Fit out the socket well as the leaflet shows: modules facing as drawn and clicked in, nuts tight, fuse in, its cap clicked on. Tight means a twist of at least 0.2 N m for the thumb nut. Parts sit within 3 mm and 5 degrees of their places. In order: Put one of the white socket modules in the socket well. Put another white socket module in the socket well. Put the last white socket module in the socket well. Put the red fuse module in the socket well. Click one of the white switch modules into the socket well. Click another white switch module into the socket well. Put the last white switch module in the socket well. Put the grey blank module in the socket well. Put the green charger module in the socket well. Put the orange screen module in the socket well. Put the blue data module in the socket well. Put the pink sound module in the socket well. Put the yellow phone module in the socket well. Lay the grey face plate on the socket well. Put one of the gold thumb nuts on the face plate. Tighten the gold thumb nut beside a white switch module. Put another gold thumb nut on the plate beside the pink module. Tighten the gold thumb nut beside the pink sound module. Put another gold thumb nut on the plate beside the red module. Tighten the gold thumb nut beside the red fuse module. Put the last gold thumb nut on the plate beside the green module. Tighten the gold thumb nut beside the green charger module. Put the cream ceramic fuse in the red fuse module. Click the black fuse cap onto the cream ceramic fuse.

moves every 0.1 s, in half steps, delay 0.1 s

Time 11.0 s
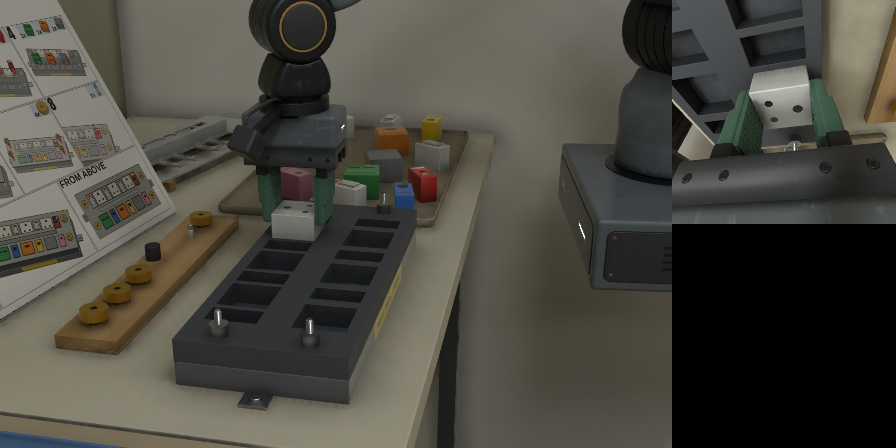C521 R491578470500600500402500522044e554479494

R500512500
R500514500
R500518500
R500520500
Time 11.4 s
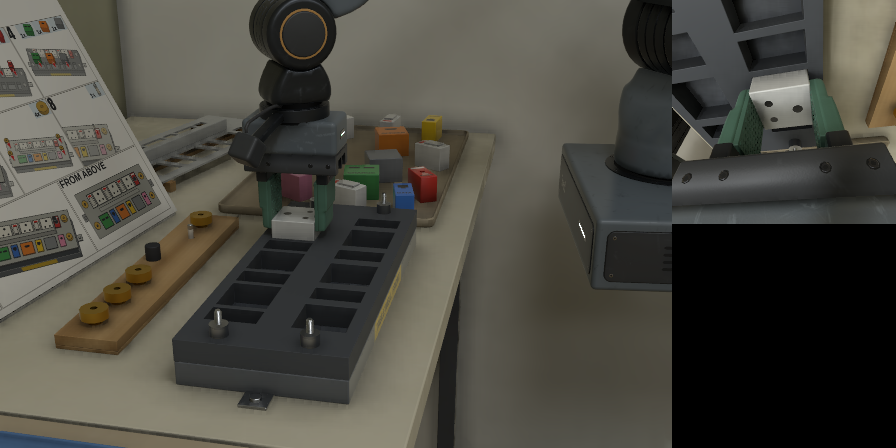C521 R491580470500600500402500522044e554479494

R500522500
hold
R500510500
R500504500
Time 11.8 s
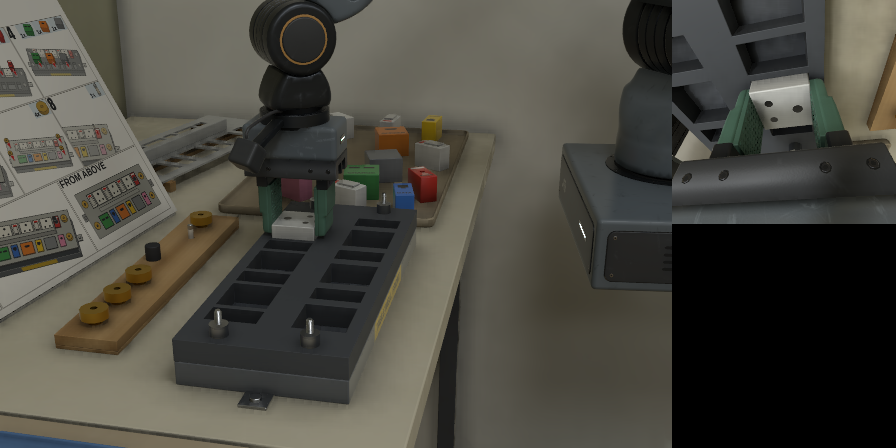C521 R491581470500600500402500522044e553480494

R500500500
R500498500
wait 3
R500498500500500500512
hold
hold
